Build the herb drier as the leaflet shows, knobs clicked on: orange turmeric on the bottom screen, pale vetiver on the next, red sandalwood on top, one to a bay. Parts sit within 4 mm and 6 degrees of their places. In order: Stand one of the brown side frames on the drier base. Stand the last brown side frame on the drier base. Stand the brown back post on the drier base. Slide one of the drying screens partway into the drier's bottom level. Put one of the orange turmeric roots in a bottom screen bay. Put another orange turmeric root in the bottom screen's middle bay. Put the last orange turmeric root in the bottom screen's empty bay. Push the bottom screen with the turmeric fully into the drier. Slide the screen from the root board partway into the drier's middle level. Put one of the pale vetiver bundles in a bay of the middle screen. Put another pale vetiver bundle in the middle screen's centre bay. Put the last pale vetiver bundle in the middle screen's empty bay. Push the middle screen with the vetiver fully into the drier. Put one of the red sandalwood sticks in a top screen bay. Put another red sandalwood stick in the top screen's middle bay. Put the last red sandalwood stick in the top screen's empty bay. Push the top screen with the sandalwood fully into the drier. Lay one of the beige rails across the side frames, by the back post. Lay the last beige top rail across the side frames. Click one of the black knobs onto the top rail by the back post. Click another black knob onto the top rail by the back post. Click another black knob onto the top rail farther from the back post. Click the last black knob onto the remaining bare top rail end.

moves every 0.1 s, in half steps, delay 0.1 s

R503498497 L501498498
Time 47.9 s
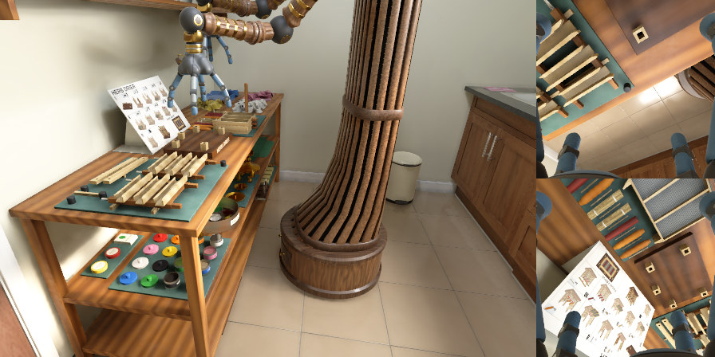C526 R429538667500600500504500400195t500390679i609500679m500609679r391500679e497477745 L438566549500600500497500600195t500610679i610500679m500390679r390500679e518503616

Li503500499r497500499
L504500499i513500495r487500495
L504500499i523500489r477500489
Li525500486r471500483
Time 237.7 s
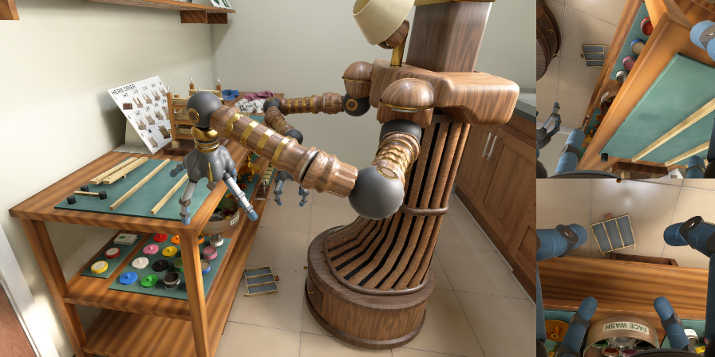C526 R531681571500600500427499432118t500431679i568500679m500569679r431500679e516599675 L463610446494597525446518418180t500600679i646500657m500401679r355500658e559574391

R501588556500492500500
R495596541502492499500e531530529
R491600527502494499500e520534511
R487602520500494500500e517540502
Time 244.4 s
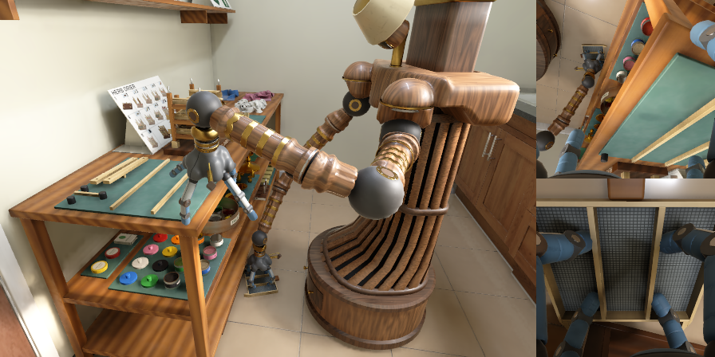C526 R493818583500600500446500416098t500441678i558502678m502558678r443497678e539666628 L463610446494597525446518418180t500600679i646500657m500401679r355500658e559574391

Ri485496497m497485497r513505497
Ri485495497m496485497
Ri485494497r513506497
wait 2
R504494501e493494504
R513488501i485492496m495485497r513507497e494492514
R529486500e502494529
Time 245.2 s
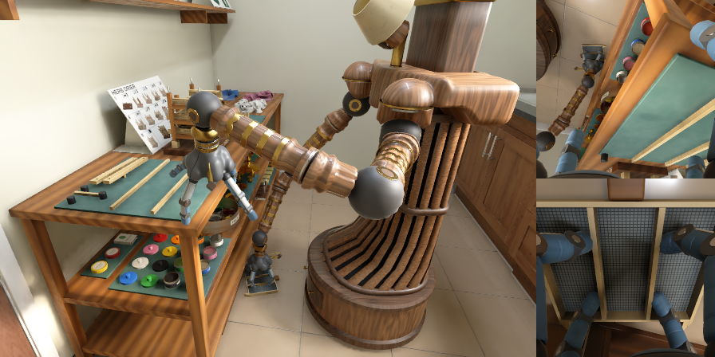C526 R494818583500600500446500416097t500441678i558502678m502558678r443498678e538665629 L463610446494597525446518418180t500600679i646500657m500401679r355500658e559574391

R546490500e510498535
R551490503498502501500e513500538
R552488502498506501500i485491497m494485497r513508497e513498538
R553484504500510500500
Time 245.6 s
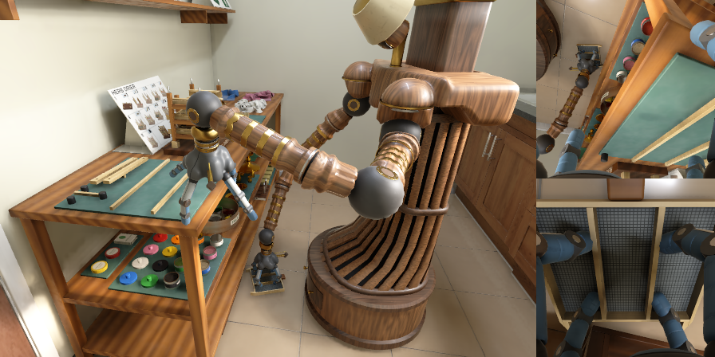C526 R503815583499600500445499417097t500441678i558502678m502558678r443498678e540664637 L463610446494597525446518418180t500600679i646500657m500401679r355500658e559574391

R553480504499514498500
R551476505499520498500i485490496m493485497r513509497
R547474504499524498500
R536480502500520500500
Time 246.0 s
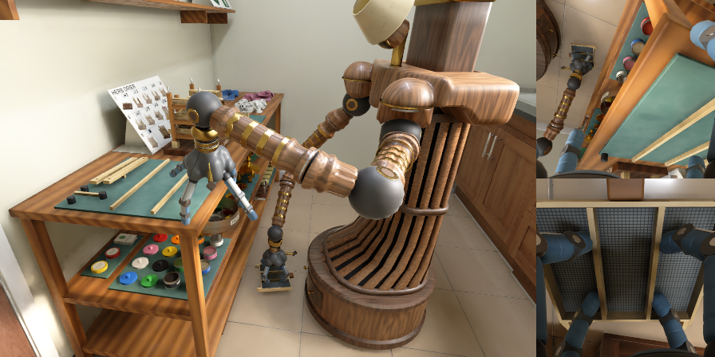C526 R516810584500600500432499426097t500441678i558501678m502558678r443498678e546664650 L463610446494597525446518418180t500600679i646500657m500401679r355500658e559574391

R523486500500514500500
R513492501i485489496m492485496r513510497
R504496501
hold
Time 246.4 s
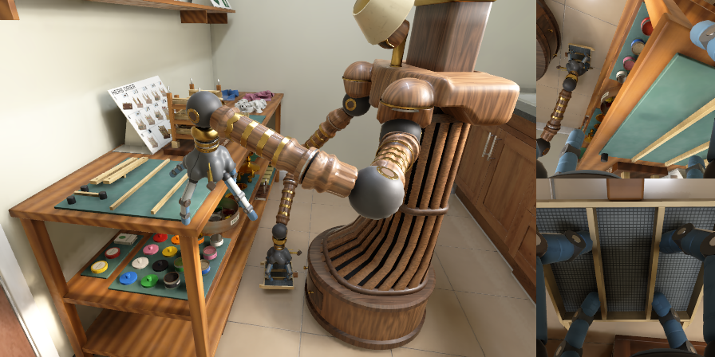C526 R519808584499600500428499431097t500441678i558501678m502558678r443498678e548664652 L463610446494597525446518418180t500600679i646500657m500401679r355500658e559574391

hold
Rm491485497
R500496500 L502494501
R500488500e495488495 L502486501e496490501
R500480500e495478495 L501478502e496482501
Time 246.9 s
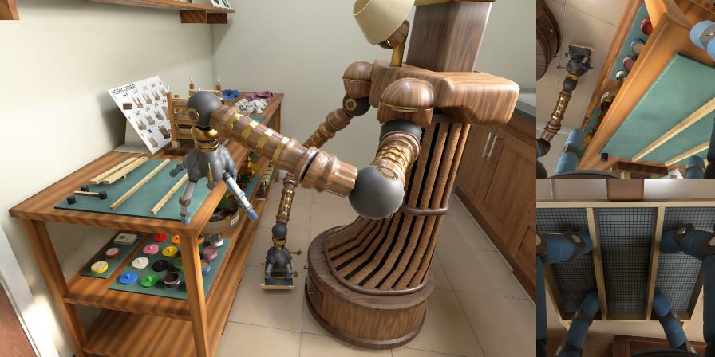C526 R519808584500600500428500431097t500441678i558501678m502558678r443498678e548664652 L463609446494597525446518418180t500600679i646500657m500401679r355500658e559574391

R500472500m490485497r513511497e498472494 L501472502e496474501
R500466500e501468496 L502466501e496470501
R500458500e499462496 L502458501e496462501
R501454502e498458501 L502452501e495458504
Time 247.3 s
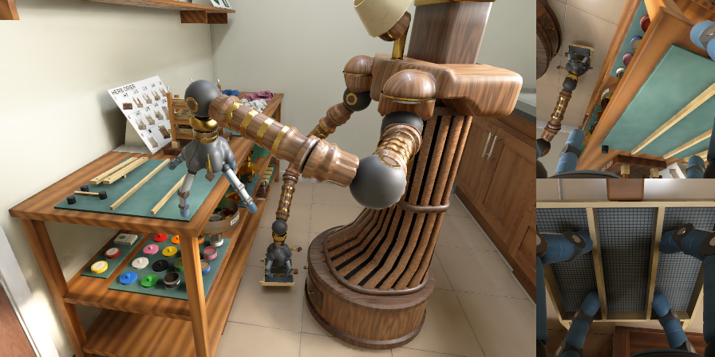C526 R519800584500600500428500431097t500441678i558501678m502558678r443499678e548656652 L463601445494597525446518418180t500600679i646500657m500401679r355500658e559566391

R501448502e497456505 L502446501e495454504
R500450500m489485496e499458502 L501448504e495456504
R500454500e498458499 L501454504e495458504
R502456499e499460496 L502458501e496460501
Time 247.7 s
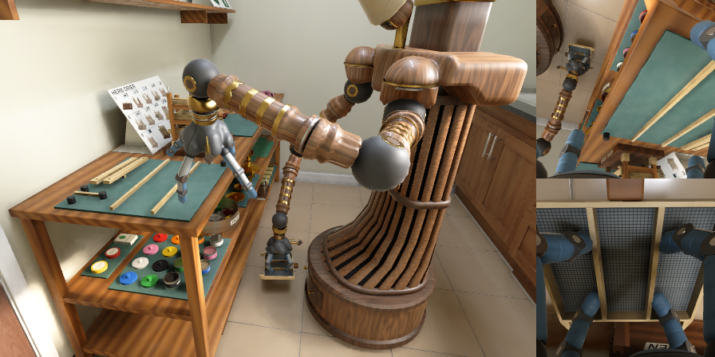C526 R519790584499600500428499431097t500441678i558501678m502558678r443499678e548648653 L463592446494597525446518418180t500600679i646500657m500401679r355500658e559558391

R502458499e499460496 L502458499e496460501
R500458500e499460496 L502456501e495462504
R500456500e499460496 L501454504e495460504
R500458500e499460496 L501458504e496460501
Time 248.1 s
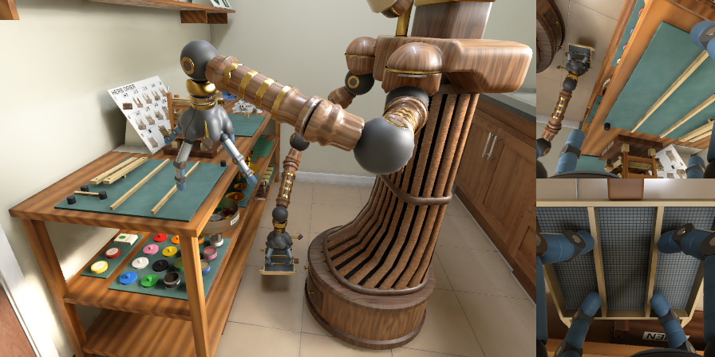C526 R519781584500600500428500431097t500441678i558501678m502558678r443499678e548639653 L463583445494597525446518418180t500600679i646500657m500401679r355500658e559549391

R501458502e499460496 L502458501e496460501
R501456502e499458498 L502454501e496460501
R500456500e499458496 L502456501e496458501
R502456499e499458496 L502456501e496458501
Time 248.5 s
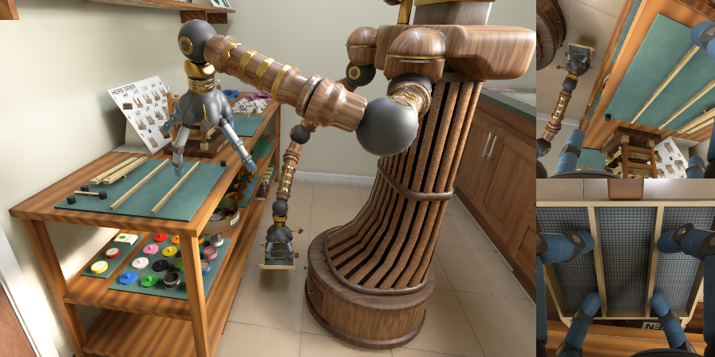C526 R519772584500600500428499431097t500441678i558501678m502558678r443499678e548630653 L463573445494597525446518418180t500600679i646500657m500401679r355500658e559540391

R502454499e499458498 L502454501e495458504
R501456502e499460496 L503454503e495460504
R501456502e497458497 L501456504e495460504
R500456500e497458497 L501454502e495458504
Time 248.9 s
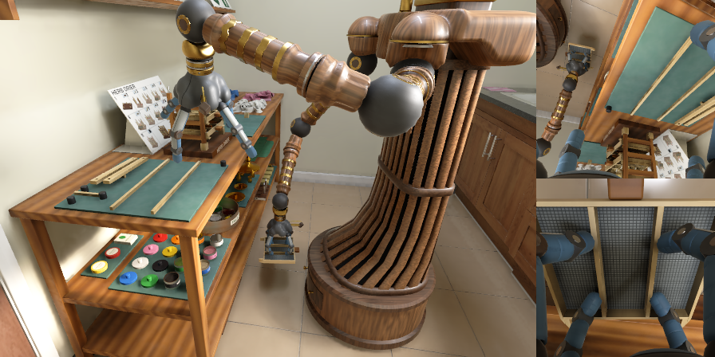C526 R519762584500600500428500431097t500441678i558501678m502558678r443499678e548620653 L463564446494597525446518418180t500600679i646500657m500401679r355500658e559530391

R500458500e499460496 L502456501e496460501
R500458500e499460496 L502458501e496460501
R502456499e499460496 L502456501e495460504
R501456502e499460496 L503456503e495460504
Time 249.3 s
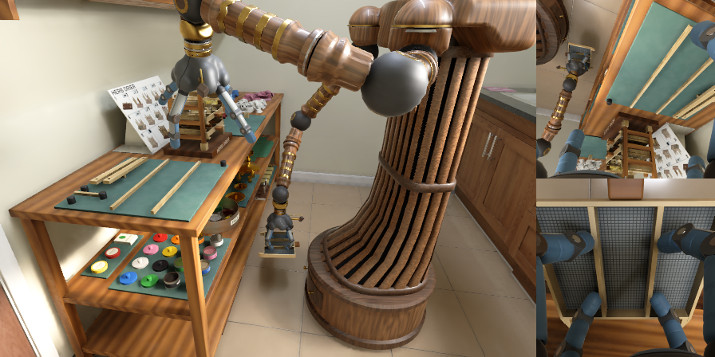C526 R519753584500600500428499431097t500441678i558501678m502558678r443499678e547611653 L463555445494597525446518418180t500600679i646500657m500401679r355500658e559521391

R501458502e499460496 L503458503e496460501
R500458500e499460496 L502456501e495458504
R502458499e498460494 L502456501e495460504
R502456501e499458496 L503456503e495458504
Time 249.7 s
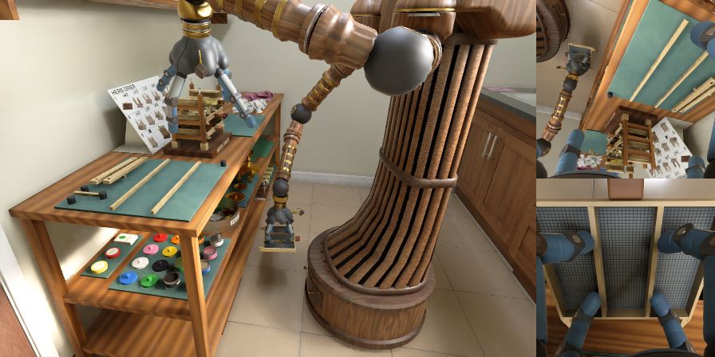C526 R519744584500600500428499431097t500441678i558501678m502558678r443499678e548602653 L463545445494597525446518418180t500600679i646500657m500401679r355500658e559512391

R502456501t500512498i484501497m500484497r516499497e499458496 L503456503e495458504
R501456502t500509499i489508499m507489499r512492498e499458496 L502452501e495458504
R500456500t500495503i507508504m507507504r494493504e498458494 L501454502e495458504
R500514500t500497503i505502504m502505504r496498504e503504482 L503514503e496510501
